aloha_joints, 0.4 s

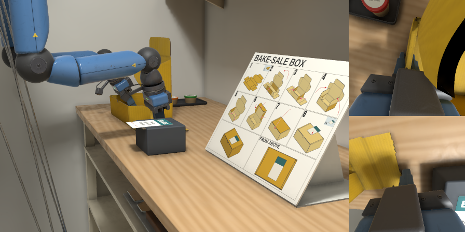R joints -2 -6 102 5 -83 5, 447 -180 885, 22 10 -97, -3 -99 -11, 0. L joints 3 -6 98 0 -63 -6, 502 238 883, 48 2 -88, -4 -100 -5, 15. Torso joints 805. Base. Camera -78 -1403 1196, 41 89 -20, 91 -42 -1
[0.055, -0.110, 1.716, 0.005, -1.101, -0.105, 0.16, -0.041, -0.104, 1.782, 0.093, -1.455, 0.088, 0.00, 0.805, 0.000, 0.000, 0.000]

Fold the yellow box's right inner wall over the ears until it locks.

[0.057, -0.121, 1.706, 0.007, -1.061, -0.107, 0.05, -0.037, -0.099, 1.773, 0.098, -1.453, 0.093, 0.00, 0.805, 0.000, 0.000, 0.000]
